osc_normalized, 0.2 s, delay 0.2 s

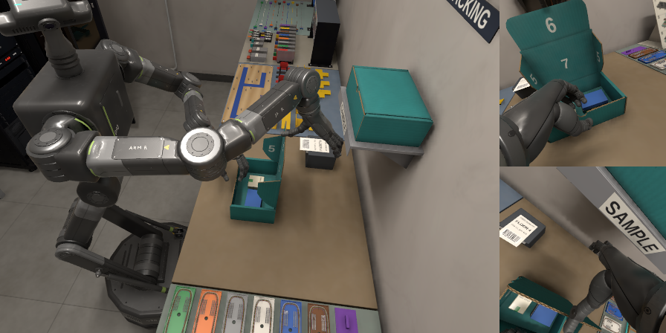R 631 -80 1126, -26 4 -97, 95 -17 -26, 96, tips 15 -36 106, 21 130 107, 4 130 108, -13 131 104, -31 125 83. L 405 -39 945, 11 -45 -89, -96 18 -21, 33, tips 15 -23 124, 21 -71 125, 4 -71 125, -12 -72 122, -27 -74 109. Base. Camera 398 -736 1733, 6 69 -72, 100 -7 2

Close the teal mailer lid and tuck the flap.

[-0.034, 0.011, -0.026, 0.004, -0.016, 0.000, -1.00, 0.000, 0.000, 0.000, 0.000, 0.000, 0.000, 0.000, 0.000, 0.000, 0.000, 0.000, 0.000, 0.000, 0.000, 0.000, -0.015, 0.004, -0.050, 0.000, 0.000, 0.000, 0.29, 0.000, 0.000, 0.000, 0.000, 0.000, 0.000, 0.000, 0.000, 0.000, 0.000, 0.000, 0.000, 0.000, 0.000, 0.000, 0.000, 0.000, 0.000]
